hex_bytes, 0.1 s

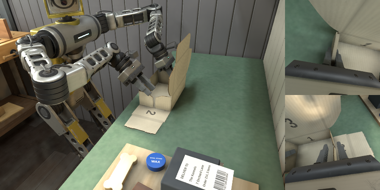R 12 406 704, 70 65 -29, -41 4 -91, 29. L 135 458 884, 48 85 -22, -42 0 -91, 9. Base. Camera 492, -2 52 85, 100 4 0

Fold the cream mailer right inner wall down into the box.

87590E7DA8D277D8ABBF483B80282B800800800FFF800800800
